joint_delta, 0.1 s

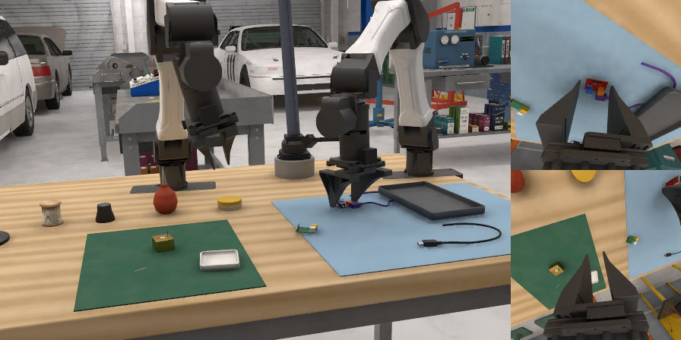R joints 10 25 73 81 76 5, 387 -195 128, -4 24 -97, -9 97 24, 24. L joints 42 22 102 55 93 65, 294 51 15, 5 3 -100, -39 92 1, 50. Camera 1370 -214 341, -97 8 -23, 9 100 -3

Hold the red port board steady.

L500500505495500500500
